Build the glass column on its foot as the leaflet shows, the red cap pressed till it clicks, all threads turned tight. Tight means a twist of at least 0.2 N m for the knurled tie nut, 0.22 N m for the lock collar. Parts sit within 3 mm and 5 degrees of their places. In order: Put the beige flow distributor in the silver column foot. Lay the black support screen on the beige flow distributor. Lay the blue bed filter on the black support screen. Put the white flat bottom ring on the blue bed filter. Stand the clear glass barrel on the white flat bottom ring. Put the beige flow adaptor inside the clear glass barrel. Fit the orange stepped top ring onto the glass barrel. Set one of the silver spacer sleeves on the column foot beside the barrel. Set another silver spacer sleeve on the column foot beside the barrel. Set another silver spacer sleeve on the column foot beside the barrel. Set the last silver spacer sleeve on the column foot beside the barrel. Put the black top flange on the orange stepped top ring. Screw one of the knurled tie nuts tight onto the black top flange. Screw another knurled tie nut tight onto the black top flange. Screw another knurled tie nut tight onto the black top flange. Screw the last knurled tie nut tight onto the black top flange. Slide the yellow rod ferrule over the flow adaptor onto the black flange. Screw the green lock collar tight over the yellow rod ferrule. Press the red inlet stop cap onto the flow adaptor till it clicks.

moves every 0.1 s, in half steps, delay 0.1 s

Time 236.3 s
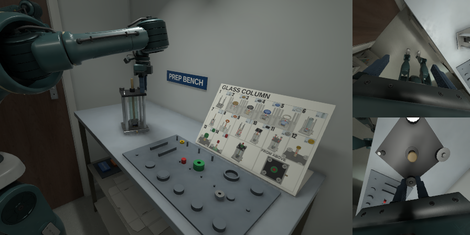C521 R463553468500600501525499597024e484494395 L348524469500600500597500475110e276488461

R498502502500604502500
R498502502500566502500
hold
R498502504500504500500
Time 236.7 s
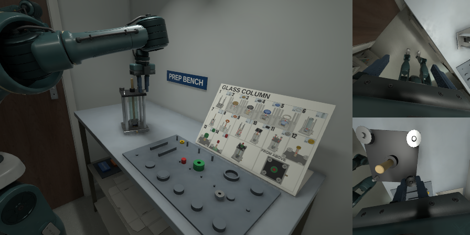C521 R463553468500600501580499559024e484494395 L348524469500600500597500475110e276488461

hold
hold
R500500502500500500500
hold
hold
hold
R500500500500500500500
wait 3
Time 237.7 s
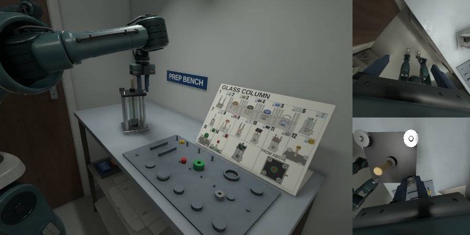C521 R463553468500600501582499557024e484494395 L348524469500600500597500475110e276488461

R500500500500500500511
hold
hold
hold
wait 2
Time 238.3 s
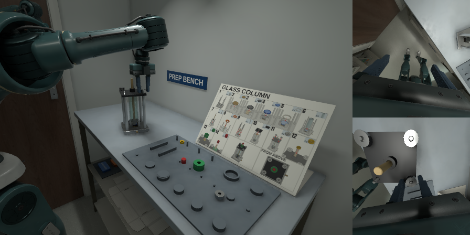C521 R463553468500600501582499557035e484494395 L348524469500600500597500475110e276488461

hold
R500500502500468500500
R498502502500424500500
R498502502500394500500
R498500502500386500500
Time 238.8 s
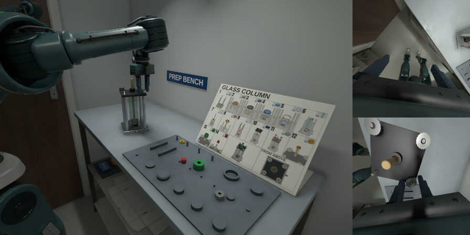C521 R462553468500600501557499582035e484494395 L348524469500600500597500475110e276488461

R500500500500386500500
R500500500500384500500e500500500
R500500500500384500500
R500500500500384500500
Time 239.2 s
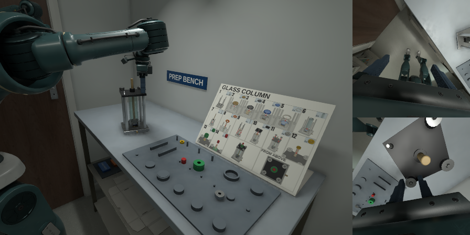C521 R463553469499600501477499597035e484496395 L348524469500600500597500475110e276488461

R500500500502386500500
R500500500502386500500
R500500500500386500500e500500500
R500500500500384500500
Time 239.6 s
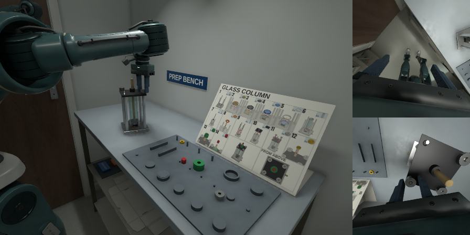C521 R462553469499600501413499549035e484497395 L348524469500600500597500475110e276488461

R500500500500384500500
R500500500500384500500
R500500500502386500500
R500500500502384500500e500500500
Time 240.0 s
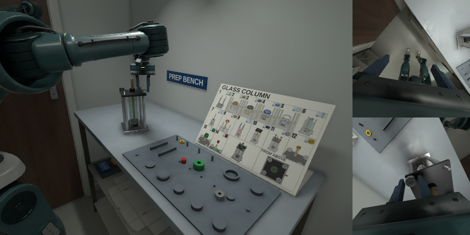C521 R462553469499600501405500467035e484498396 L348524469500600500597500475110e276488461

R500500500500384500500
R500500500500384500500
R500500500500386500500
R502500500502386500500
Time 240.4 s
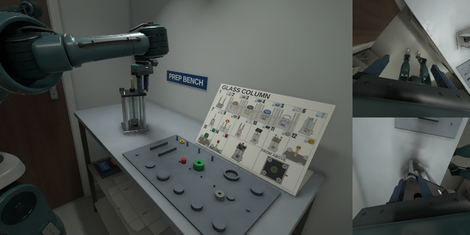C521 R462553469499600501461501408035e484499395 L348524469500600500597500475110e276488461

R502500500500384500500e500500500
R500500500500384500500
R498500500500386500500
R500502500500386500500
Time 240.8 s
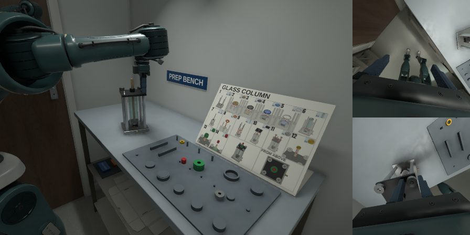C521 R462553469499600501543501410035e485499395 L348524469500600500597500475110e276488461

R500500500502386500500
R500500500502386500500e500498500
R500500500500414500500
R500498500500458500500
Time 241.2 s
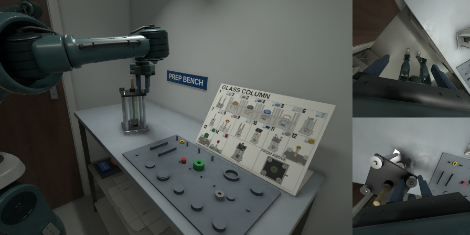C521 R462553469499600501595501469035e485500395 L348524469500600500597500475110e276488461

R500500500
R500500500500500500465
hold
hold
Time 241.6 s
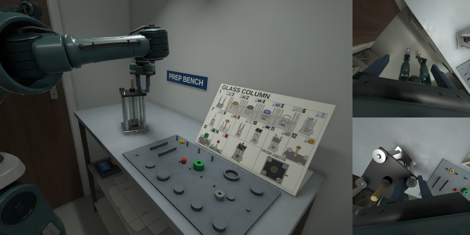C521 R462553469499600501598501478030e485500395 L348524469500600500597500475110e276488461

hold
hold
R498500500500526500500
R498500500500568500500
